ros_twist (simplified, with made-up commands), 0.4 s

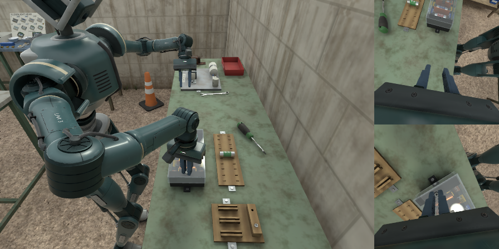R 412 -239 74, 0 0 -100, -94 34 0, 9. L 393 234 153, 0 -57 -82, -100 0 0, 30. Camera 436 -706 623, -3 80 -61, 100 3 -2

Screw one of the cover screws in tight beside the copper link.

right_twist: {linear: {x: 0.001, y: 0.000, z: 0.000}, angular: {x: -0.02, y: -0.01, z: -0.01}}
right_gripper: {position: 0.024}
left_twist: {linear: {x: 0.000, y: 0.000, z: 0.000}, angular: {x: 0.00, y: 0.00, z: 0.00}}
left_gripper: {position: 0.030}
